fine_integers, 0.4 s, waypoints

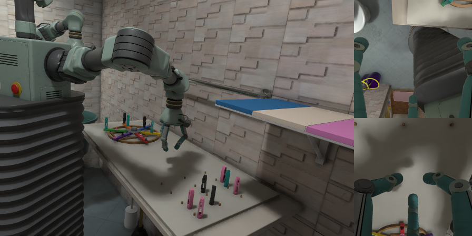R 154 -563 951, 0 1 -100, -45 90 1, 38, tips 0 -27 147, 23 14 147, -23 14 147. L 326 53 1166, 0 0 -100, 0 -100 0, 142, tips 0 82 147, 71 -41 147, -71 -41 147. Base. Camera -642 -867 1279, 91 33 -25, 36 -93 10
15426,-56336,95095,-7178,30535,179,3802,0,-2694,14652,2334,1350,14668,-2341,1368,14676,32574,5336,116595,-31404,-8,41,14210,0,8201,14657,7111,-4102,14653,-7108,-4106,14653,0,0,0

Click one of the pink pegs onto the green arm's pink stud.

2129,-67381,94470,-9557,29880,58,3762,0,-2668,14676,2327,1358,14674,-2327,1371,14681,32606,5334,116580,-31408,-2,29,14210,0,8202,14656,7111,-4103,14652,-7109,-4107,14652,-7,0,1
